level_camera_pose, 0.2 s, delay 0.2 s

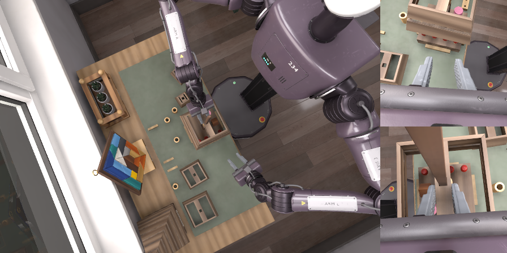R 67 995 150, 25 82 -51, -90 0 -44, 26. L 195 958 -33, -39 74 55, 82 0 58, 36. Base. Camera 1191, 0 99 12, 100 0 0
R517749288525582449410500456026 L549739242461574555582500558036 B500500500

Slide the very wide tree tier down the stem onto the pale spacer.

R517749288525582449410500456041
